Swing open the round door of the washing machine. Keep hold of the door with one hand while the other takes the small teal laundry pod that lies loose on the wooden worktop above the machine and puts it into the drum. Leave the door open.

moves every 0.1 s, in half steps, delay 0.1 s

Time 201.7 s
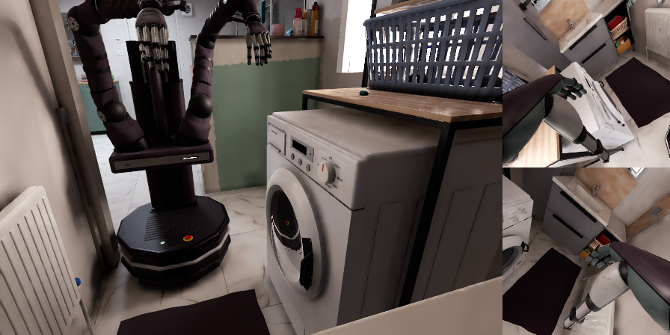C521 R440502445500600500526500404114t515476637i521609641m504609641r487610636l472611618e353463517 L504499529500600500474500596114t515524637i521391641m504391641r487390636l472389618e444474620

L501516479503500497500t500498501i500502500m500502500r500502500l500502501
L503534453506502494500t500489502i500512500m500512500r500512500l501510503
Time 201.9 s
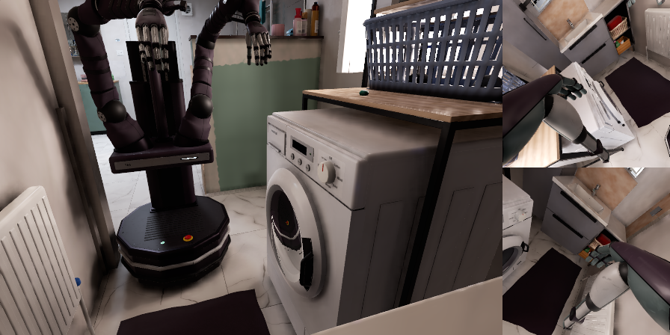C521 R440502445500600500526500404114t515476637i521609641m504609641r487610636l472611618e353463517 L504499528500600500474500596114t515524637i521391641m504391641r487390636l472389618e444474620

L505556422508502491500i500512500r500512500
L506568404510504487500t500487501i500512500m500512500r500512500l500514501
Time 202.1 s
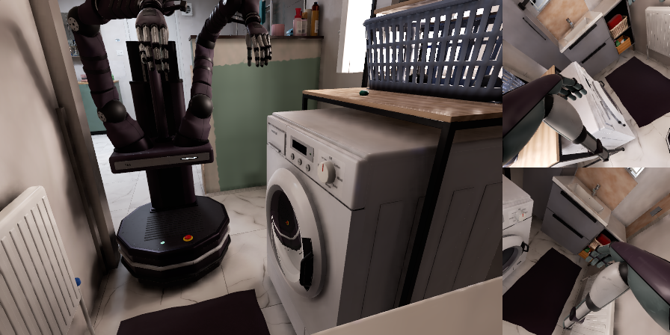C521 R440502445500600500526500404114t515476637i521609641m504609641r487610636l472611618e353463517 L504501526501600501474499596111t515521639i521395641m504395641r487394636l472393620e445473619

L508578391511504486500t500487500i500512500m500512500r500512500l500511499
L507582385510504484500t500488500i500512500m500512500r500512500l500510499
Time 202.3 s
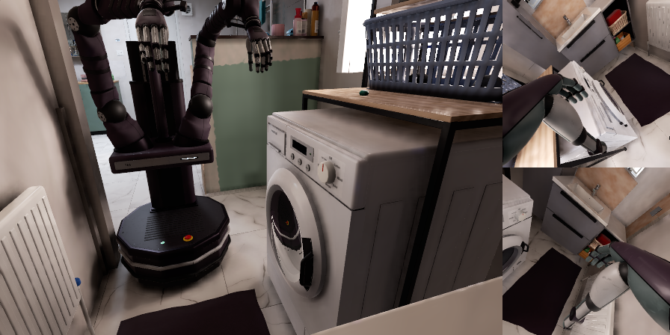C521 R440502445500600500526500404114t515476637i521609641m504609641r487610636l472611618e353463517 L505507519504600504474497597094t515512640i521404641m504403641r487403636l473401621e447471615

L507586382510502484500t500489500i500512500m500512500r500512500l500511500
L506588384510502484500t500488500i500512500m500512500r500512500l500512500
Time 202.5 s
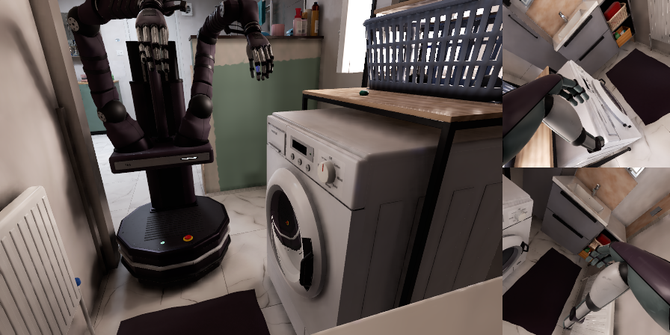C521 R440502445500600500526500404114t515476637i521609641m504609641r487610636l472611618e353463517 L506513510508599507475495597076t515503640i521412641m504412641r488411636l473409621e449468608

L506590384510504484500t500489500i500512500m500512500r500512500l500512500
L506590384508504483500t500492500i500512500m500512500r500512500l500511500
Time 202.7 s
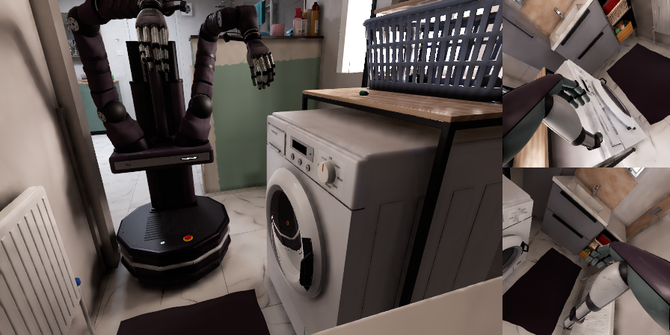C521 R440502445500600500526500404114t515476637i521609641m504609641r487610636l472611618e353463517 L507520500512599510475493597063t515497640i521419641m504419641r488418636l473417621e452465601

L505592385507504481500t500495500i500505500m500506500r500505500l500505500
L505592385507502481500t500495500i500505500m500505500r500505500l500505500
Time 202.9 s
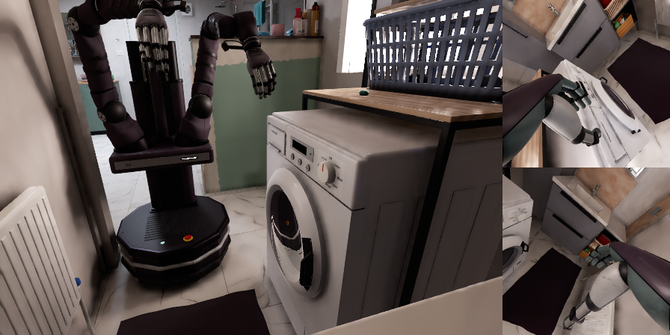C521 R440502444500600500526500404114t515476637i521609641m504609641r487610636l472611618e353463517 L508529489518597514476491597046t515489640i521429641m504428641r488428636l473426621e458462589

L503594387507502481500t500495500i500503500m500504500r500504500l500503500
L505596388505504480500t500502500i500504500m500502500
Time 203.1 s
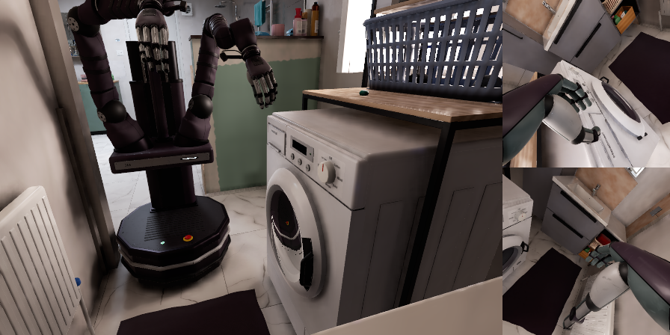C521 R440502444500600500526500404114t515476637i521609641m504609641r487610636l472611618e352463517 L509536480523596516476489596041t515486640i521431641m504431641r488430636l473428621e464462580

L503598390505504480500t500490499i500509498m500505499
L503600392504504479500t500497499i500502499m500501499
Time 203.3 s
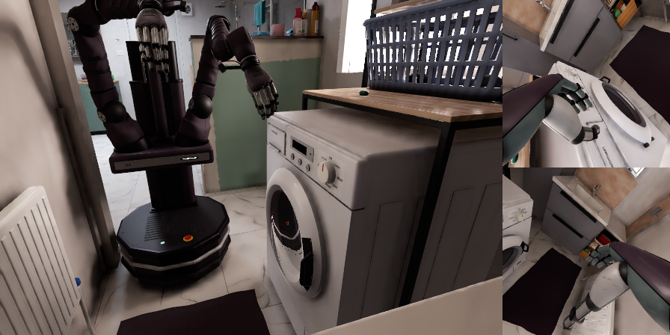C521 R440502444500600500526500404114t515476637i521609641m504609641r487610636l472611618e352463517 L510544471528594518476488596039t515486640i521433641m504432641r488432636l473429621e470464571

L502602394502502477500t501488498i500504499m500503499
L503602395502502477500t500503500i500495501m500498500
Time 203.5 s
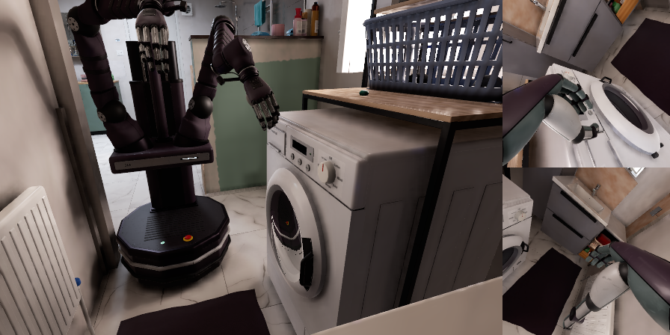C521 R440502444500600500526500404114t515476637i521609641m504609641r487610636l472611618e352463517 L511550465531593520476488596029t515480639i521438639m504435640r488433636l473429621e473465566

L503604395502502477500m500499501
L503604395501502476500m500498501
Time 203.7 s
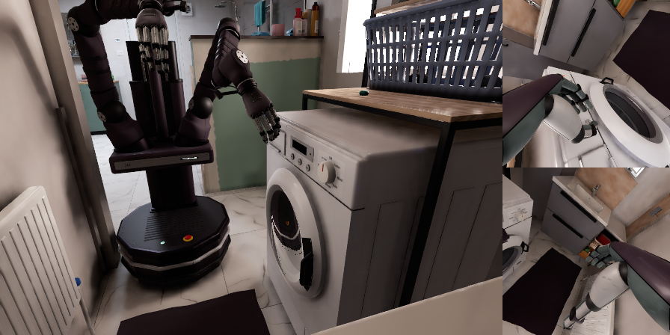C521 R440502444500600500526500404114t515476637i521609641m504609641r487610636l472611618e352463517 L511559456537591521476488596027t516477638i521437640m504435640r488433636l473429621e480469557

L505606399501502476500
L505608399499502475500
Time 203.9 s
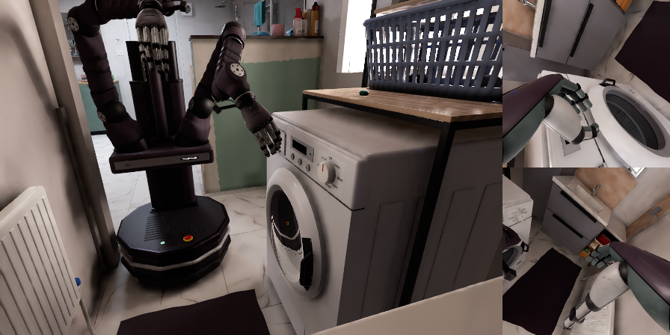C521 R440502444500600500526500404114t515476637i521609641m504609641r487610636l472611618e352463517 L512569446544587522475488596035t515483639i521433640m504433640r488433636l473429621e487477541

L506608404499504475500
L506610404499504475500
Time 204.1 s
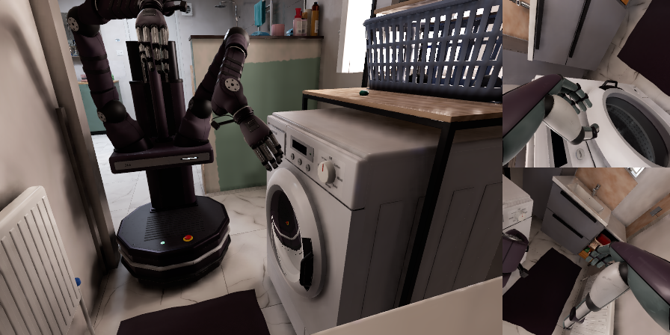C521 R440502444500600500526500404114t515476637i521609641m504609641r487610636l472611618e352463517 L513578438549584522475489596035t515483639i521433640m504433641r488433636l473429621e489484531

L506612407499504475500
L508614408498504473500e503618384
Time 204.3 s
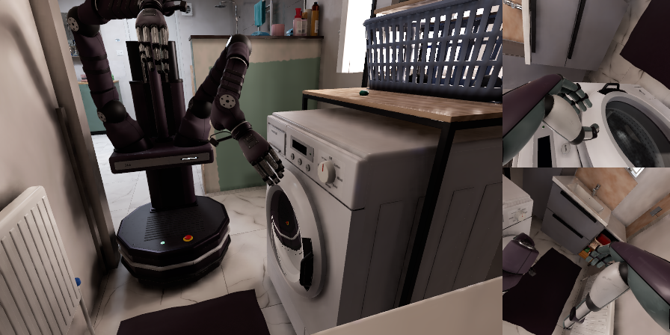C521 R440502444500600500526500404114t515476637i521609641m504609641r487610636l472611618e352463517 L514587430555581522476491597035t515483639i521433640m504433641r488433636l473429621e490492521

L508614408498504473500e495624390
L509614409499504472500e485632394
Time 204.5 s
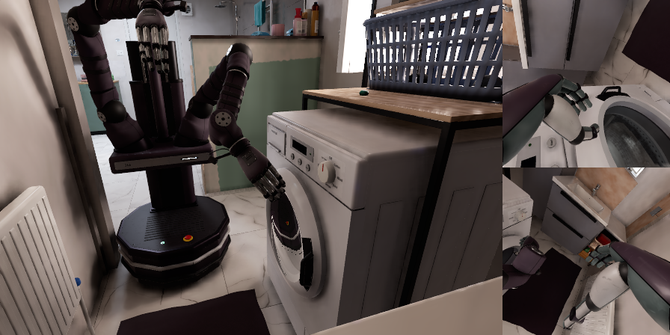C521 R440502444500600500526500404114t515476637i521609641m504609641r487610636l472611618e352463517 L514596423560577521476492597035t515483639i521433640m504433641r488433636l473429621e490502512

L509616412499504472500
L511616413497504472500
